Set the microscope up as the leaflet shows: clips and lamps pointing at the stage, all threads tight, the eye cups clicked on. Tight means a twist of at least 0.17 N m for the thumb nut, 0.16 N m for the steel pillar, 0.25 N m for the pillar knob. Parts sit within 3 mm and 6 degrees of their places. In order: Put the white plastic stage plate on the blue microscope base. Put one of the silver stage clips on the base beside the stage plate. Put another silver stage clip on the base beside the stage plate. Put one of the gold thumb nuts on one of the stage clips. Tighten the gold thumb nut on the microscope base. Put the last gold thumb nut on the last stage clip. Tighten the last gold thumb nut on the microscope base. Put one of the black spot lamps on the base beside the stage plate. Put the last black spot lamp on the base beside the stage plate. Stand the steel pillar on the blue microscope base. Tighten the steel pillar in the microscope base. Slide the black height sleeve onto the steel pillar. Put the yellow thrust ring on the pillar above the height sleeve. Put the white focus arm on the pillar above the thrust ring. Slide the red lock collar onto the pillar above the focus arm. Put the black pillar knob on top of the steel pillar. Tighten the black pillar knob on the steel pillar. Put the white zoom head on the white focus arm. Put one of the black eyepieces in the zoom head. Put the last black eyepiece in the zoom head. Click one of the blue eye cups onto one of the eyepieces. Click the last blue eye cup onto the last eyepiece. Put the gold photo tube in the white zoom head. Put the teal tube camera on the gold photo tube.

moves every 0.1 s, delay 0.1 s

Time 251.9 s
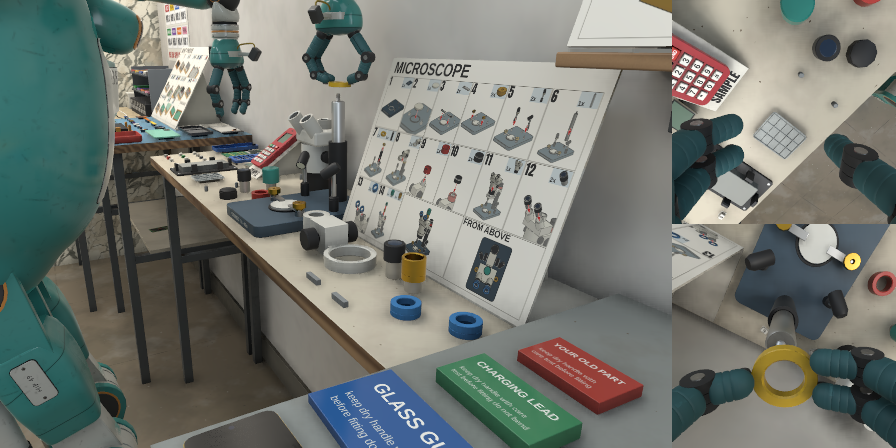C519 R500517507501600498413502550033t500473630i512523631m488525631e486466435 L440532557500600499460500408054t500536646i512465646m488465647e368463575

R499505497
R498510494499500500500
R498512493
R499510494
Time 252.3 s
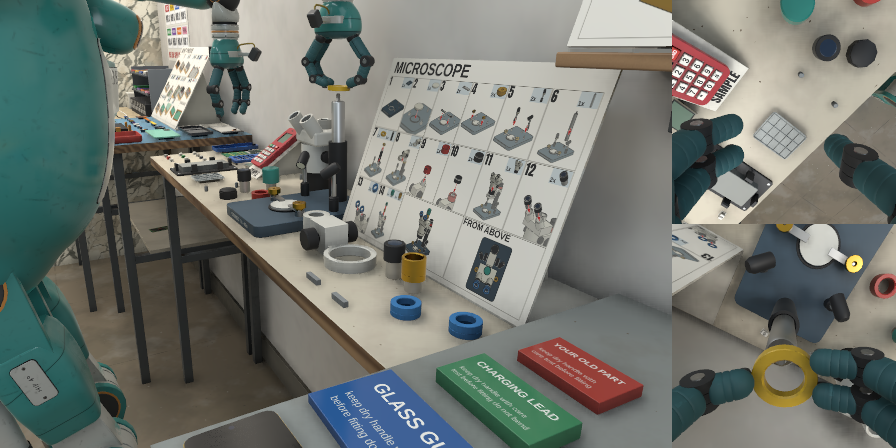C519 R500519506501600498413502550033t500473630i512523631m488525631e487468434 L440532557500600499460499408054t500536646i512465646m488465647e368463575

R499508497
R499505499
R500504501
R501504501
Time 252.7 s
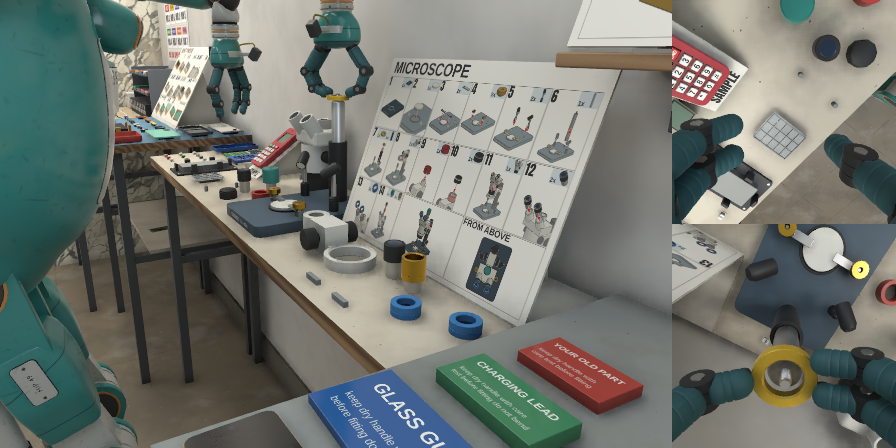C519 R499522504501600497413502550033t500473630i512523631m488525631e488470432 L440532557500600499460499408054t500536646i512465646m488465647e368463575

R500505500
R500504500
R500503500i500496498m500496499
hold
